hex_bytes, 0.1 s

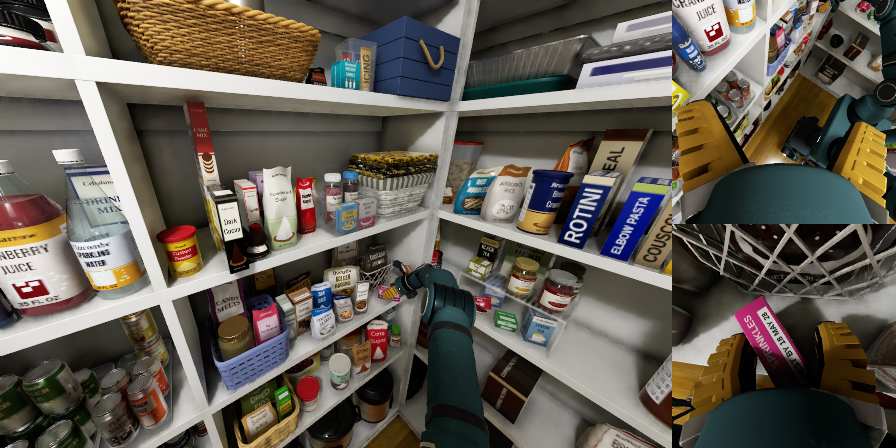R 230 624 775, -52 72 46, 66 1 75, 53. L -444 124 67, 40 64 65, 87 -5 -49, 87. Camera 659, 0 38 93, 100 0 0

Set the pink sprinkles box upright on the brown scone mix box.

80080080080180680BBB7800800800800800800009
